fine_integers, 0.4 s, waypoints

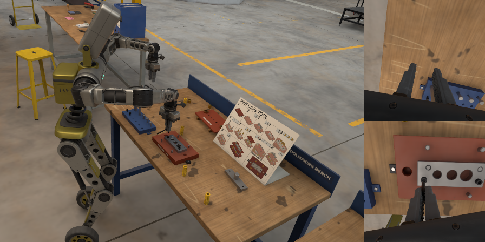R 467 -98 103, 0 0 -100, 68 -73 0, 5. L 375 359 191, 0 0 -100, 50 -86 0, 30. Base. Camera 322 -1542 1032, 13 85 -51, 99 -9 10
46710,-9785,10328,29221,11537,-11,525,37472,35867,19051,30300,8170,22,2955,0,0,0

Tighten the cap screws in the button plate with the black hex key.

46523,-9945,8582,29224,11531,-22,0,37486,35844,19068,30301,8159,31,2955,-1,-4,2
